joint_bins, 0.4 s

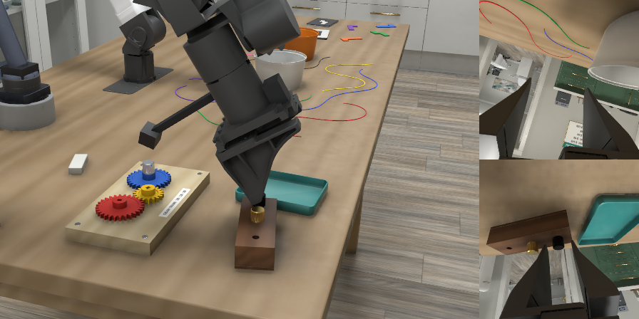R joints 14 22 97 31 89 0, 493 -190 52, 49 13 -86, -25 97 1, 34. L joints -4 -33 148 10 83 3, 358 297 103, 82 -7 -56, 0 99 -12, 75. Camera 708 -827 394, -32 85 -41, 94 35 2

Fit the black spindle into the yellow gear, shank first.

128 130 129 125 128 129 114 128 128 128 128 128 128 255
